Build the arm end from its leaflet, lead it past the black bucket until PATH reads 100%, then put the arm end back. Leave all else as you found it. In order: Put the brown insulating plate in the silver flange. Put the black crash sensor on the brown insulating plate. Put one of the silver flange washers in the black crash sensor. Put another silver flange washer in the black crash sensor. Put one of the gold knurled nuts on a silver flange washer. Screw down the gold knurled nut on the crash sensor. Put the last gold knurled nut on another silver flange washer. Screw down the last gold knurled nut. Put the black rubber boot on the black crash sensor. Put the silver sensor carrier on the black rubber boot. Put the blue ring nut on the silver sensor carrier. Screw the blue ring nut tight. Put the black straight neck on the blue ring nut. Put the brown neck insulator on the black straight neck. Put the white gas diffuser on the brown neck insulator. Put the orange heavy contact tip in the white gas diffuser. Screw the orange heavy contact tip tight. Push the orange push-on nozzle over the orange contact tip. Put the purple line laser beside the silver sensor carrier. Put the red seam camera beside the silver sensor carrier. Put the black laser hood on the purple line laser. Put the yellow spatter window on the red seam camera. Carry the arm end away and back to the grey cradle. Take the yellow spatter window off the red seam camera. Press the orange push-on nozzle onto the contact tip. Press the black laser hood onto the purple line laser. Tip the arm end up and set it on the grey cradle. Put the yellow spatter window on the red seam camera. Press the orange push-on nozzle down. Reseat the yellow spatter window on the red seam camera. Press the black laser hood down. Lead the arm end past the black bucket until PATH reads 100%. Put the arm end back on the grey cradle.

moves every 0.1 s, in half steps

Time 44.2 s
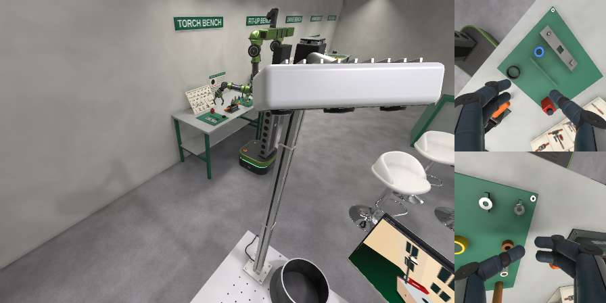C536 R566753899474596490472483406013t500484629i512515631m488515631e651664861 L476719797500600500400500498061t500540646i512461647m488461647e578665778

R546516469524418465500
R544514475524420465500
R537510482522434472500
R527506489518450478500
R519502494512468486500
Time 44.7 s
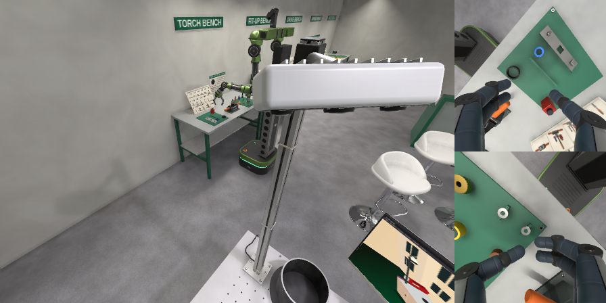C536 R574755895497600498515498401013t500484629i512515631m488515631e655664862 L476719797500600500400500498061t500540646i512461647m488461647e578665778

R512502496506480492500
R507500497503488495500
R504500498
R503500499501496498500
hold
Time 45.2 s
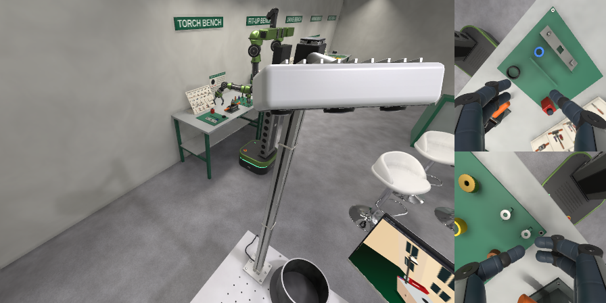C536 R575755895500600500522500402013t500484629i512515631m488515631e656664862 L476719797500600500400500498061t500540646i512461647m488461647e578665778

hold
R501498498
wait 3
R502520504
R503538509
R503550509
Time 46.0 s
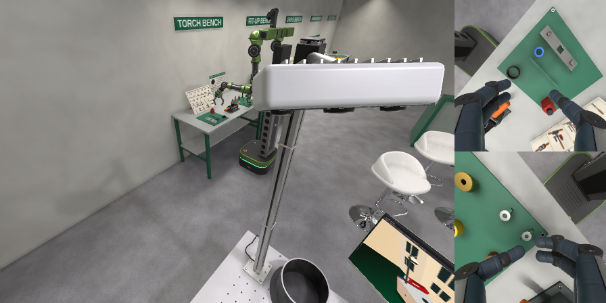C536 R575758895500600500522500403013t500484629i512515631m488515631e655664863 L476719797500600500400500498061t500540646i512461647m488461647e578665778

R503546507
R502532501
hold
hold
Rt500503501i500496500m500496500
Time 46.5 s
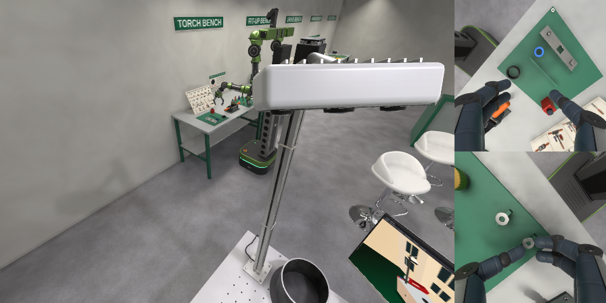C536 R575763896500600500522500402013t500484629i512515631m488514631e652664863 L476719797500600500400500498061t500540646i512461647m488461647e578665778

Rt500504501i500495500m500495500
Ri500495500m500495500
Rt500504501i500495500m500495500
R504502498t500499500i500499499m500495500
R504496498m500495500
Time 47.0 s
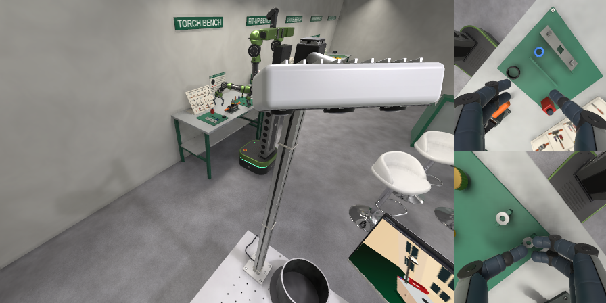C536 R575763896500600500522500403005t500487629i512512632m488507631e652664863 L476719797500600500400500498061t500540646i512461647m488461647e578665778

R504490498t500502499i500497498m500500499
R503482499t500504498i500496498m500500498
R502478501
hold
Ri500495498
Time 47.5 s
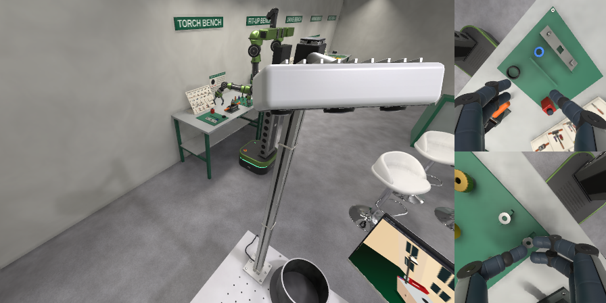C536 R575761896500600500522500403005t500487629i512512631m488506629e653664863 L476719797500600500400500498061t500540646i512461647m488461647e578665778

hold
R501498498
hold
hold
R486488471
R468476441502498501500
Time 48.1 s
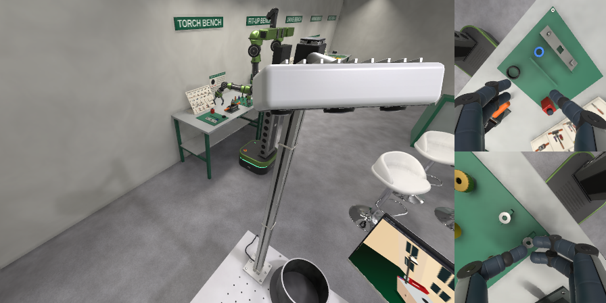C536 R575760895500600500522500402004t500487629i512512632m488506629e654664863 L476719797500600500400500498061t500540646i512461647m488461647e578665778

R446464409502496501500
R435458390500494500500
R429454378
R428452372497494501500
R428452369
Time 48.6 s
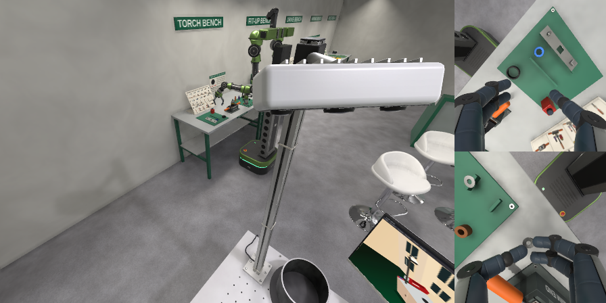C536 R563753876500600501525501403004t500487629i512512632m488506629e647665867 L476719797500600500400500498061t500540646i512461647m488461647e578665778

R426452371498494499500
R422450373
R415446380498494499500
R404438397
R394432417499494502500
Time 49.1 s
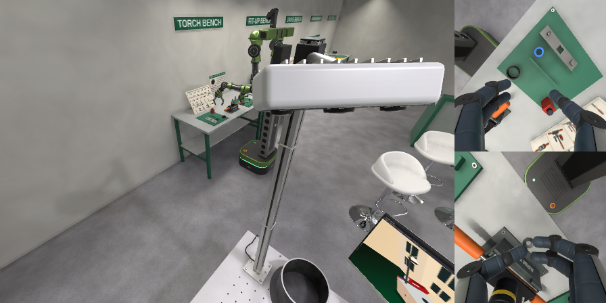C536 R548743853500600501528501404004t500487629i512512632m488506629e631665863 L476719797500600500400500498061t500540646i512461647m488461647e578665778

R383426448
R377422473500494500500
R371424500498494499500
R369432516
R378464525499496502500t500503499i500494496
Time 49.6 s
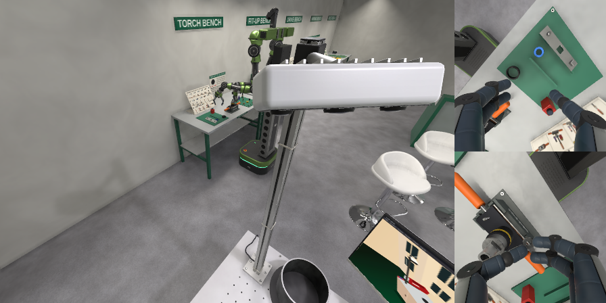C536 R524730848500600500532500405004t500487629i512512632m488506629e611661857 L476719797500600500400500498061t500540646i512461647m488461647e578665778

R395502525499496502500
R429534519
R460548511
R487544505502498501500
R499534502
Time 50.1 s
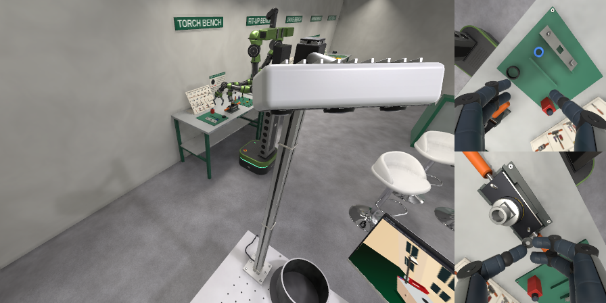C536 R510734851500600500533500406005t500487630i512511631m488506629e596655855 L476719797500600500400500498061t500540646i512461647m488461647e578665778

R503522499
R503512499
hold
Rt500504498i500496498
hold
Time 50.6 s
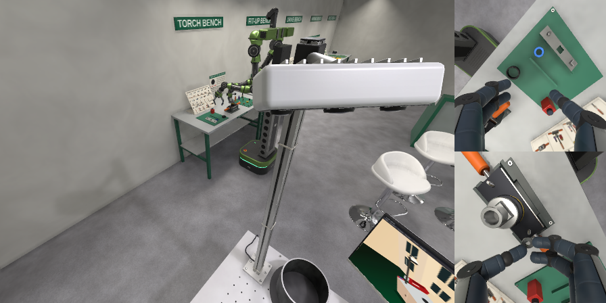C536 R510737851500600500534500406005t500487630i512511631m488506629e595654855 L476719797500600500400500498061t500540646i512461647m488461647e578665778

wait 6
R503498502
hold
hold
hold
hold
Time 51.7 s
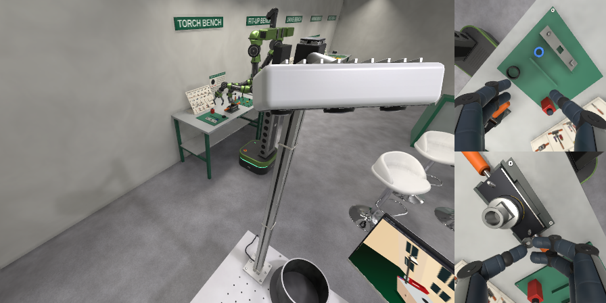C536 R510737851500600500534500406005t500487630i512511631m488506629e595654855 L476719797500600500400500498061t500540646i512461647m488461647e578665778

R503518499
R506534499
R506544499
R506542499
R504536501
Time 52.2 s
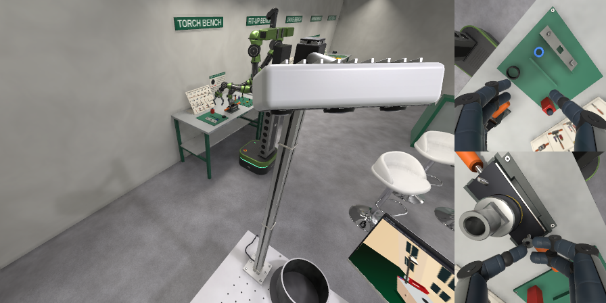C536 R510743851500600500534500406005t500487630i512511631m488506629e593653854 L476719797500600500400500498061t500540646i512461647m488461647e578665778

R503532499
R503530499
R503528499
R504522501
hold
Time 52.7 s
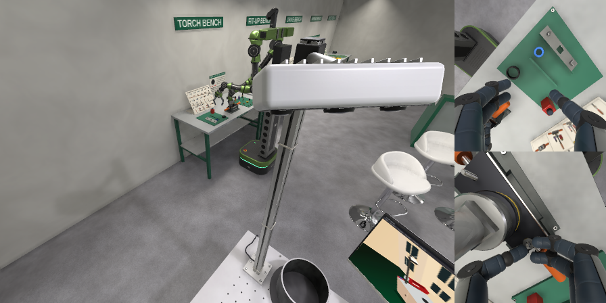C536 R510749851500600500534500406004t500488630i512511631m488506629e589650853 L476719797500600500400500498061t500540646i512461647m488461647e578665778

hold
hold
hold
Ri500497499
Rt500501499i500499500
Rt500499500i500501500m500501500
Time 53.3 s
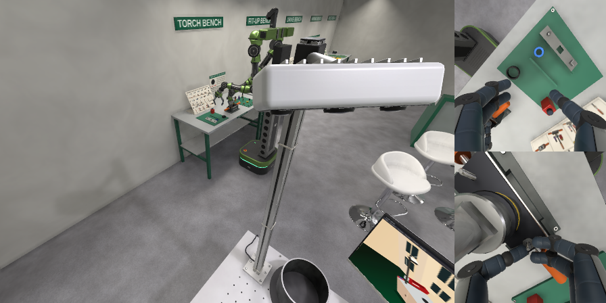C536 R510749851500600500534500406004t500488630i512511631m488506629e589650853 L476719797500600500400500498061t500540646i512461647m488461647e578665778

Rt500497500i500502500m500502500
Rt500496500i500504500m500504500
Rt500496500i500504500m500507501
Rm500507501
hold
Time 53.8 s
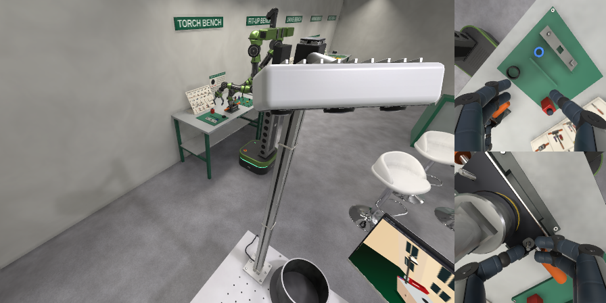C536 R510749851500600500534500406014t500483630i512515631m488513630e589650853 L476719797500600500400500498061t500540646i512461647m488461647e578665778

Rm500503501
Rm500502501
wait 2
R502492501
R502464501
R502428501t500501500i500499500m500499500
R503390499
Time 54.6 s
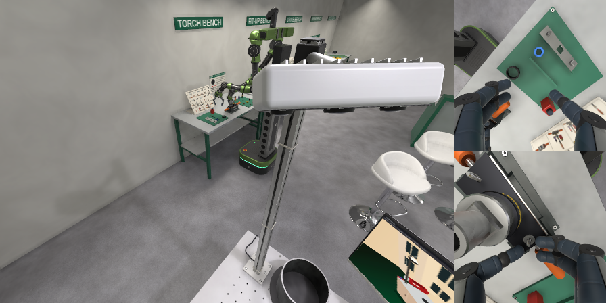C536 R510745851500600500534501406016t500483630i512516631m488516631e591652854 L476719797500600500400500498061t500540646i512461647m488461647e578665778

R508368503
R529374518500502500500
R554398538498502499500
R584444561
R605488577498502499500
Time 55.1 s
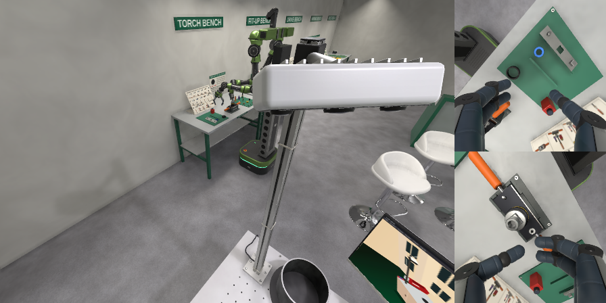C536 R515725855499600500533500406014t500484630i512515631m488515631e605659858 L476719797500600500400500498061t500540646i512461647m488461647e578665778

R618524587
R621544589500502500500
R622554587
R619558588502502501500
R619558588
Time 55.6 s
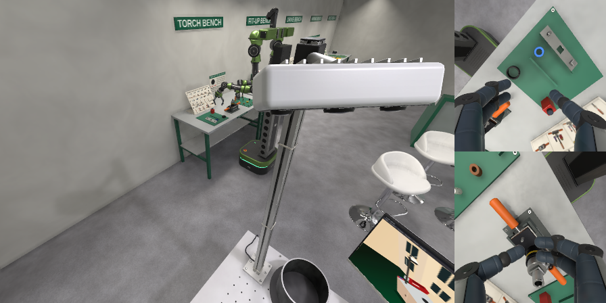C536 R537732871500600499532499405014t500484630i512515631m488515631e628665865 L476719797500600500400500498061t500540646i512461647m488461647e578665778

R619558588503504499500
R620560586
R620560586
R620560586500502500500
R619558585500502500500
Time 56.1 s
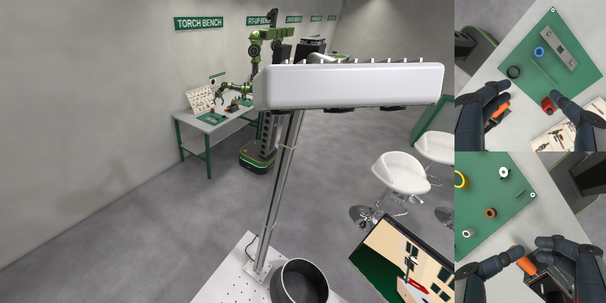C536 R559743888500600500530500405014t500484630i512515631m488515631e648665865 L476719797500600500400500498061t500540646i512461647m488461647e578665778

R617558584
R611554579502502501500
R594546565
R574536551
R549524534
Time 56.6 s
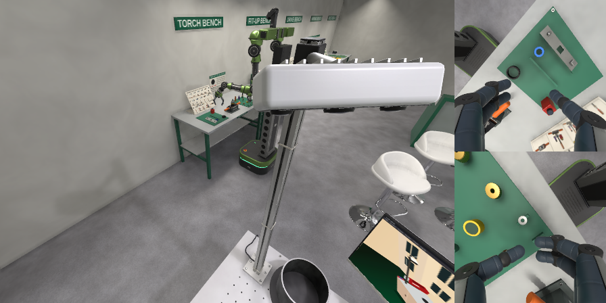C536 R579753902500600499529499404014t500484630i512515631m488515631e659663858 L476719797500600500400500498061t500540646i512461647m488461647e578665778

R533514523
R520508514
R512506508
hold
hold
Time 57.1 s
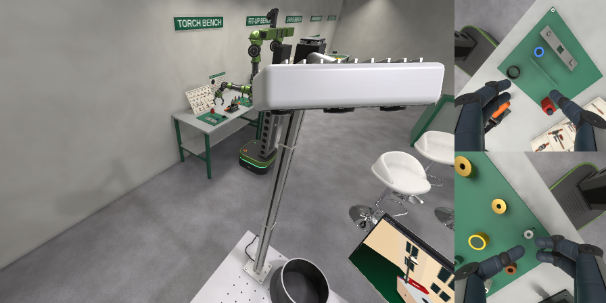C536 R583755905500600500529500404014t500484630i512515631m488515631e659662856 L476719797500600500400500498061t500540646i512461647m488461647e578665778

hold
R503498499
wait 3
R501520498500502500500
R501540498
R501552498
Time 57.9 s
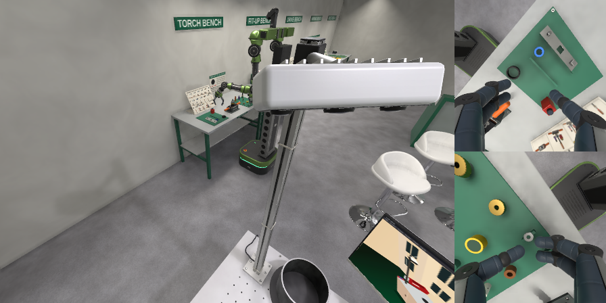C536 R583759905500600500529500404014t500484630i512515631m488515631e659663857 L476719797500600500400500498061t500540646i512461647m488461647e578665778

R503548499
R500532500500500500500
hold
R503506499
Rt500504500i500496500m500496500
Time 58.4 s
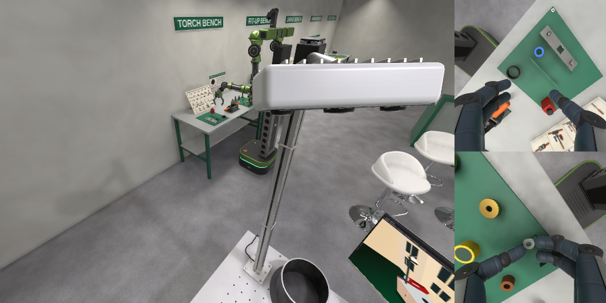C536 R583763906500600500529500404013t500484629i512515631m488515631e656663858 L476719797500600500400500498061t500540646i512461647m488461647e578665778

Ri500495500m500495500
Rt500504501i500495500m500495500
Rt500504501i500495500m500495500
Rt500499501i500500499m500495500
R502496497m500495500
